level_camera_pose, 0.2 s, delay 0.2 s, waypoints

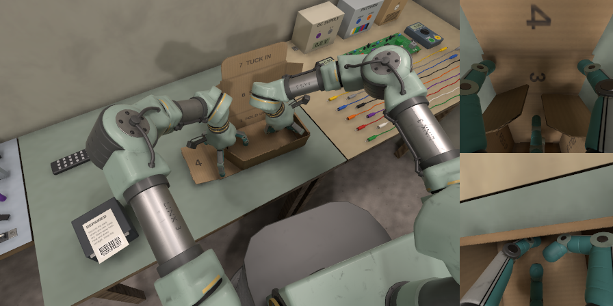R 205 741 559, 45 87 22, -17 32 -93, 9, tips 0 0 147, 17 9 108, -16 10 108. L -12 743 458, 10 99 4, -81 5 58, 134, tips 0 75 147, 64 -38 147, -64 -37 146. Base. Camera 763, 1 85 52, 100 -1 0
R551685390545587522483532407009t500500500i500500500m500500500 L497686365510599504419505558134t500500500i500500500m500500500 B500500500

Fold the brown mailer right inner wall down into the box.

R551684390545587521483532407019t500485506i499501501 L496690364512599506418507557119i487511504
